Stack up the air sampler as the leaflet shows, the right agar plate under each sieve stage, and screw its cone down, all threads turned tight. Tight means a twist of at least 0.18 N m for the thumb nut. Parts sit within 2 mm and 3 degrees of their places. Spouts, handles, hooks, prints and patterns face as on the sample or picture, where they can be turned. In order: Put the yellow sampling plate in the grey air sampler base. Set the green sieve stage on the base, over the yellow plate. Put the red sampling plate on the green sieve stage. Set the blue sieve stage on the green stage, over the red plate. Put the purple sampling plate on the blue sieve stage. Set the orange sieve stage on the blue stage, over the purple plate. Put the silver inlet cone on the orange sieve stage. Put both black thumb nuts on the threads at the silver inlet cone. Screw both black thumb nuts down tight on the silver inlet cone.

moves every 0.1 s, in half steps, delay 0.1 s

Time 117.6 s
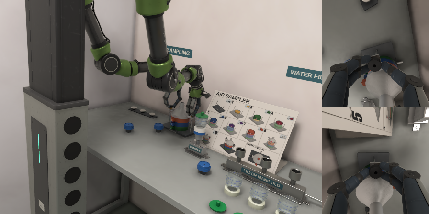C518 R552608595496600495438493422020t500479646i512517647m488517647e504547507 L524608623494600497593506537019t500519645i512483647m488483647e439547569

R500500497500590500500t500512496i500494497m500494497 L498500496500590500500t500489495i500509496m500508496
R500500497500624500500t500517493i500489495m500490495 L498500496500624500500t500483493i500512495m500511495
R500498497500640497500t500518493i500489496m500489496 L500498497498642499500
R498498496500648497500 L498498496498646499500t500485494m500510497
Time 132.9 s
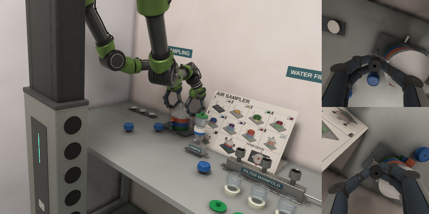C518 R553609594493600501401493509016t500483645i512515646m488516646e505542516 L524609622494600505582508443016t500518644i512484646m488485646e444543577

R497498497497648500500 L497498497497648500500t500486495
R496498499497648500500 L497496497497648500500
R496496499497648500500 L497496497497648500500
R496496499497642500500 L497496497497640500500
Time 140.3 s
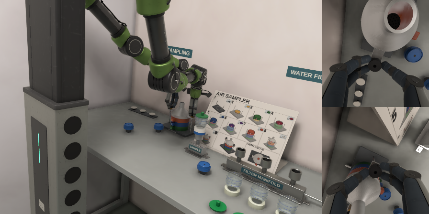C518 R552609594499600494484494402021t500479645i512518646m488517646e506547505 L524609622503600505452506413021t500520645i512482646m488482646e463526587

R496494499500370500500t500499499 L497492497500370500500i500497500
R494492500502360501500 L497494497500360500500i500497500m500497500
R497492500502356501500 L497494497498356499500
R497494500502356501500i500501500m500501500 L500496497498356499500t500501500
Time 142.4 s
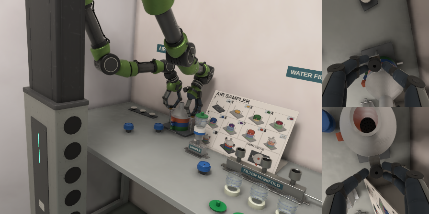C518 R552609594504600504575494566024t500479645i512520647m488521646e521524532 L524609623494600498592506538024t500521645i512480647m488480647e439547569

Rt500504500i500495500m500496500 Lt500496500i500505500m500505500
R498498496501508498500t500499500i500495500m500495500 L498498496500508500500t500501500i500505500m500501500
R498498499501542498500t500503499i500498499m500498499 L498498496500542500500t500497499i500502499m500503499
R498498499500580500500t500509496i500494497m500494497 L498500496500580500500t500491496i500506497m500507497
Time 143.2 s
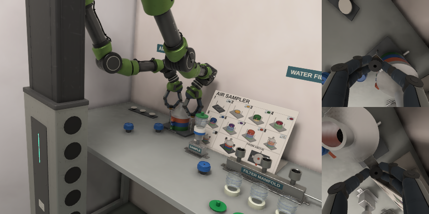C518 R552609594507600501598493520017t500482645i512515646m488516646e520530526 L524609622493600501599507487017t500519645i512485646m488485646e441546573

R498496499502632501500t500515494 L498498496498632499500t500485494m500510496
R498498499502634501500 L498498496498632499500
R501498498502634501500 L497496497498634499500
R501496498503634500500 L495496496497634500500
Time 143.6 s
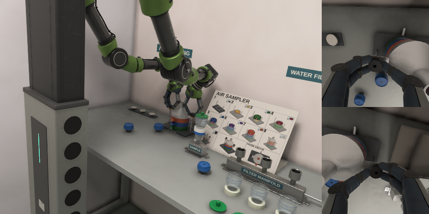C518 R552609595505600496586493449016t500482645i512515646m488516646e516539516 L524609622495600506564507424016t500518644i512485646m488485646e447540580

R500496497501632498500 L497496497499634502500
R500498497501632498500 L497496497499632502500
R500498497501632498500 L496496499499632502500
R500498497501626498500 L494496498499626502500
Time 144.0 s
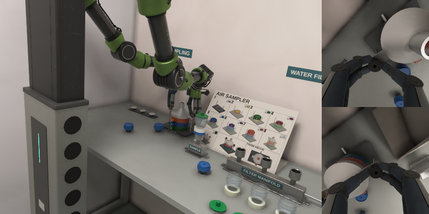C518 R552609595501600493528493404016t500482645i512515646m488516646e510545508 L524609622501600507495507400016t500518644i512485646m488485646e456532585

R500496497501590498500 L495496496499592502500
R498496499501552498500
R498496499501520498500
L497496497502508501500
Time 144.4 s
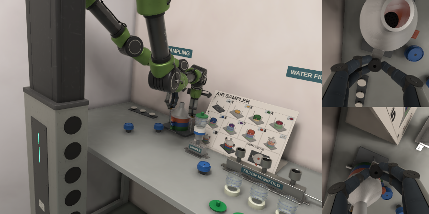C518 R552609595497600494473493404016t500482645i512515646m488516646e506547506 L524609622504600505443506418016t500518644i512485646m488485646e463526587

hold
hold
hold
Rt500508497i500495498m500495498 L497496497500498500500t500493497i500505498m500505498
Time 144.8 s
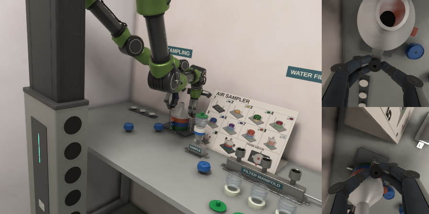C518 R552609595498600494470494405016t500482645i512515646m488516646e505547506 L524609622504600505440506420016t500518644i512485646m488485646e464526587

R498496496500496500500t500499500i500499500m500499500 L496496499500494500500t500499500i500501500m500501500
R498496496500480500500t500498500i500501500m500501500 L496496499500480500500t500502500i500499500m500499500
R497494497500458500500t500497500i500503500m500503500 L496494499500458500500t500503500i500497500m500497500
R497494497500422500500t500497500i500504500m500504500 L497494497500422500500t500503500i500496500m500497500
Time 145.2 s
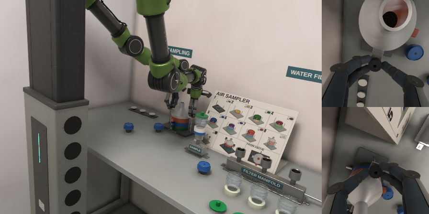C518 R552609595498600494476494403020t500479645i512516647m488517646e506547505 L524609622503600505445506417020t500520645i512483646m488483646e463526587

R497492497500392500500 L498492499500392500500i500497500
R497494497501370498500 L498494499500370500500t500501500i500497500m500497500
R496494499503360500500 L500494497500360500500i500497500m500497500
R497494500503356500500 L500494497500356500500t500501500m500497500
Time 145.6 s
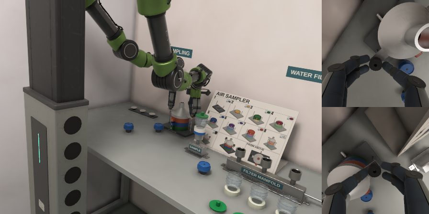C518 R552608594502600493533493406026t500477645i512520647m488521646e509545508 L524608623500600507501507400025t500522645i512480646m488480646e457531586

R497494500502356501500i500503500m500501500 L498494496498356499500
R497498497502356501500m500502500 L500498497500356497500
R497500497500356503500t500499500 L497500497500358497500
R497502497499356502500 L498502499500358497500i500499500
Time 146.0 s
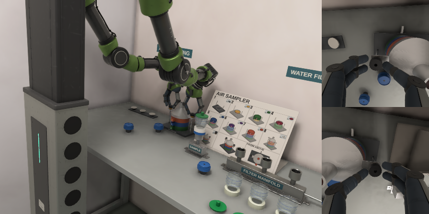C518 R552608594507600498591493459028t500477645i512522647m488522646e516539516 L524608623495600505573507432028t500523645i512478646m488478646e447540580

R497500497499356502500 L498502499501358498500
R495500496499356502500 L500504500501356498500
R495500496499364502500 L501502498501364498500
R495500496499402502500 L501500498501402496500t500501500
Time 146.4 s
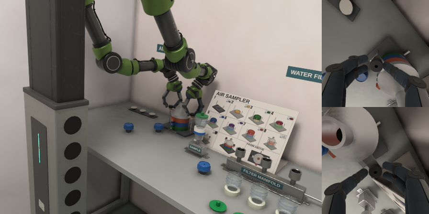C518 R552609594506600503592493538030t500476645i512523647m488523646e521530527 L524609623492600500600508505029t500523645i512477646m488478646e440546572

R495498496 L503498497501444496500
hold
R498498496500494500500
hold
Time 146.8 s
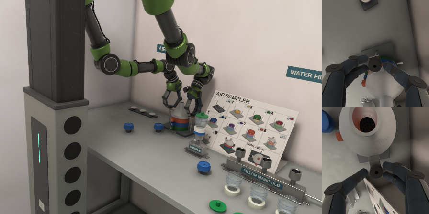C518 R552609594505600504575494565030t500476645i512523647m488523646e521525532 L524609623495600498592506538030t500524645i512477646m488478646e438547569

hold
hold
R498496499t500504500i500495500m500496500 Lt500497500i500504500m500504500
L498500496
Ri500495500m500496500 L500500497499502502500t500497500i500504500m500504500
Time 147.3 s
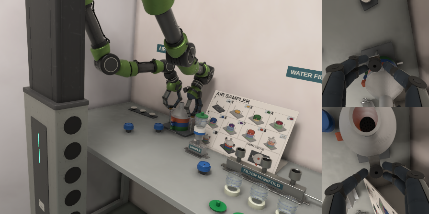C518 R552609594505600504575494566026t500478645i512521647m488521646e521525532 L524609623495600498592506538027t500523645i512479646m488479646e438547569

Rt500504500i500495500m500496500 Lt500497500i500504500m500504500
Rt500504500i500495500m500496500 Lt500497500i500504500m500504500
R497498497500508500500t500499500i500495500m500496500 L498498499500508500500t500497500i500504500m500504500
R498498499500542500500t500502499i500497499m500499499 L497498497500540500500t500499501i500504500m500499500
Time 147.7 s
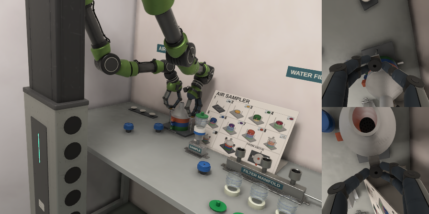C518 R552609594505600504575494566020t500481646i512517647m488518647e521524532 L524609622494600497593507537020t500520645i512483646m488483647e439547570

R498498499500580500500t500509497i500494497m500495498 L497498497500580500500t500498499i500502499m500502499
R498500499500612500500t500515494i500490495m500490496 L498498496500610500500t500492497i500506498m500507498
R497498497502626501500t500512496i500493497m500493498 L500498494500626500500t500485494i500510496m500511496
R498498499502630501500t500512495i500492497m500492497 L500498494500630497500t500485494m500511496
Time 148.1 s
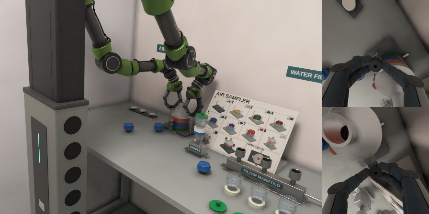C518 R552609594506600502593494537017t500481645i512515646m488516646e521528529 L524609622493600500600507504018t500520645i512484646m488484646e440546572

R498496499502632501500t500513495i500492497m500491497 L500498494498632499500t500484494i500510496
R498498499502632501500t500515494i500490496m500490496 L498498496498632499500
R498498499503632500500 L498498496498632499500
R500498497503632500500 L495496496498632499500
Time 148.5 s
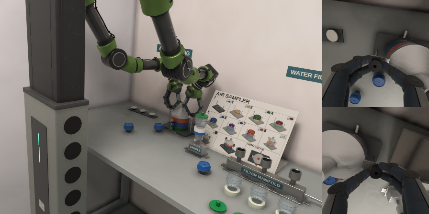C518 R552609595506600497594494465016t500482644i512515646m488516646e518537519 L524609622494600505577508437016t500518644i512485646m488485646e445542578

R500496497501634498500 L495496496497632500500
R500496497500634500500 L495498496497632500500
R500498497501632498500 L495498496497632500500
R500498497503632500500 L495496496499632502500
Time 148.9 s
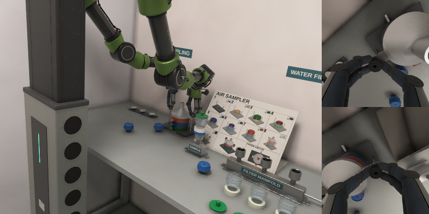C518 R552609595503600493545493411016t500482644i512514646m488516646e511544510 L524609622499600507514507401016t500518644i512485646m488485646e454534584

R500498497503626500500 L494496498499626502500
R498496499504592498500 L495496496499592502500
hold
hold
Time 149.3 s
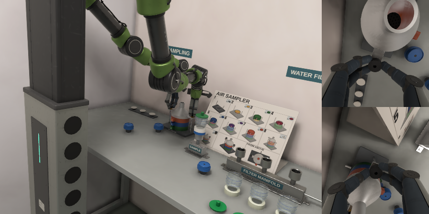C518 R553609595497600494475494403016t500482644i512514646m488516646e506547506 L524609622503600505444506417016t500518644i512485646m488485646e463526587

hold
Rt500512496i500492498m500492498
Rt500510497i500493498m500493498
Rt500505499i500496499m500496499 Lt500493498i500506498m500506498
Rt500500499i500499500m500499500 L496496499t500501500i500501500m500501500
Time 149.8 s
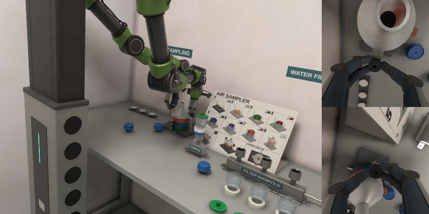C518 R553609595498600495471495405017t500482645i512515646m488517646e505547505 L524609622503600505441506420016t500518644i512485646m488485646e464525587

R497496497500488500500t500499500i500501500m500501500 L496496499500488500500t500502500i500499500m500499500
R497496497500472500500t500498499i500502499m500502499 L496496499500472500500t500503500i500497500m500497500
R496494499498440499500t500497499i500503499m500503499 L496496499500440500500t500503500i500496500m500496500
R496494499498406499500t500498500 L496494499501406498500
R496492499498378499500 L498492499501378498500t500500499
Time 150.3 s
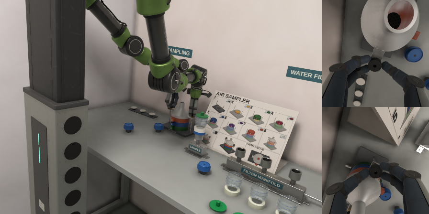C518 R552609595499600494484494402022t500479644i512517646m488518646e506547505 L524609622502600505452506412022t500521645i512482646m488482646e463526587

R498492499500364500500i500504501m500502501 L498492496500364500500t500501500i500497500m500497500
R497494500502358501500t500499501m500502501 L500492497498358499500
R498496499502356501500m500502501 L500494497498358499500t500501501
R498498499502356501500i500502500 L500498497498356499500
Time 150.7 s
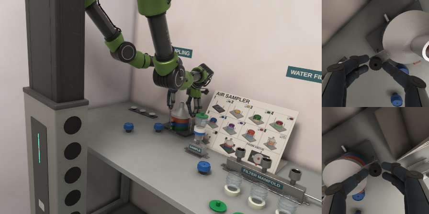C518 R552608594504600494552492415026t500477645i512521646m488521646e511543510 L524608622498600507521507402027t500523644i512478646m488478646e453535584

R497498497500356503500t500499500m500501500 L500500497500356497500
R497500497500358503500m500501500 L498502499501356498500t500501500
R497500497499358502500 L498502499501358498500
R497502497499356502500 L498502499501358498500
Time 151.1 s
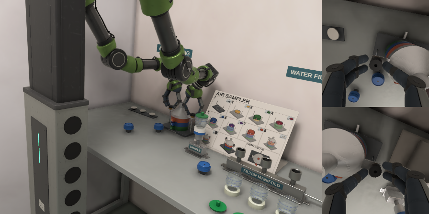C518 R552608594507600499597493478029t500476645i512523646m488522646e518536520 L524608623493600504585507448028t500523645i512478646m488478646e444543577

R497502497499356502500 L498502499501358498500
R495500496499380502500 L501502498501380496500
R494498495499424502500 L503500497501424496500
hold
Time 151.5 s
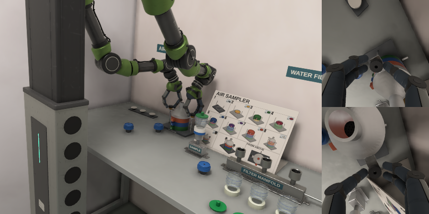C518 R552609594506600504584493553030t500476645i512523646m488522646e521526531 L524609623492600498597508522029t500524645i512478646m488478646e439547570

R498498496500488500500
hold
hold
hold
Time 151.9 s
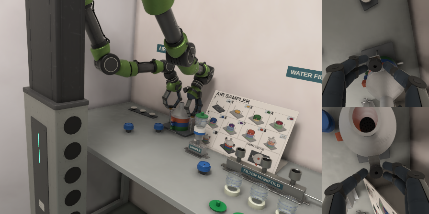C518 R552609594505600504575494566030t500476645i512523646m488522646e521524532 L524609623494600498593506537029t500524645i512478646m488478646e439547569

R497496497t500504500i500496500m500496500 L498498499t500497500i500504500m500504500
Ri500495500 L500498497t500496500
Rt500505500m500495500 Li500504500m500504500
R497498497500502500500t500505500i500495500m500495500 Lt500496500i500504500m500504500
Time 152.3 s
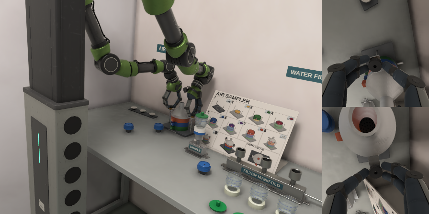C518 R552609594505600504575494566023t500479645i512519646m488520646e521525532 L524609623494600498593506537023t500521645i512481646m488481646e439547569

Rt500505500i500495500m500495500 Lt500496500i500504500m500504500
R500498497500508500500t500499500i500495500m500500501 L498498499500506500500t500501500i500504500m500504500
R498498499500540500500t500504499i500498499m500497499 L498498499500540500500i500499500m500505500
R498498499500580500500t500510496i500494497m500493497 L498500496500580500500t500496499i500502499m500502499
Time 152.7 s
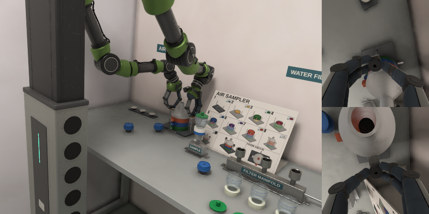C518 R552609594505600504577494564020t500480646i512516647m488517647e521524532 L524609623494600498593506535020t500520645i512483647m488484647e439547569

R498498499500612500500t500513495i500493497m500491496 L500500497500612500500t500488497i500507498m500505498
R498498499502626501500 L501498496500626500500t500482494i500512496m500508496
R498498499502630501500t500513495i500493497m500492497 L500498497500630500500t500483493m500509496
R498496499502632501500t500514495i500491497m500491497 L498498496498632499500i500511496m500510496
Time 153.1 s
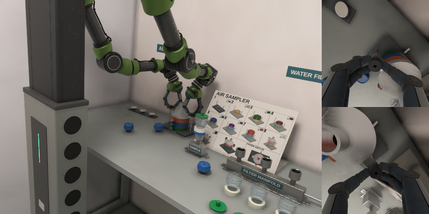C518 R552609594507600501598493520017t500482645i512515646m488516646e521530526 L524609622493600501599507487017t500519645i512485646m488485646e441546573

R498496499502632501500t500515493i500490496m500489496 L497498497498632499500i500512496
R498498499502632501500 L495498496497632500500t500485494m500511496
R498498499501632498500t500515494 L495496496497632500500
R500496497501632498500 L495496496497634500500
